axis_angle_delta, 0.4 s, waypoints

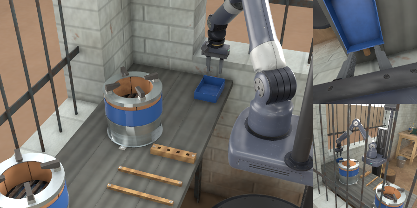R 346 -360 83, 0 0 -100, 100 -3 0, 42. Base. Camera -24 1280 1073, 30 -76 -57, -93 -35 -2

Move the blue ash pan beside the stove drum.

position: -0.1 -2.1 -3.3; rotation: -0.66 0.23 0.71 0.7; gripper: 3.4
base: 0.0 0.0 0.0
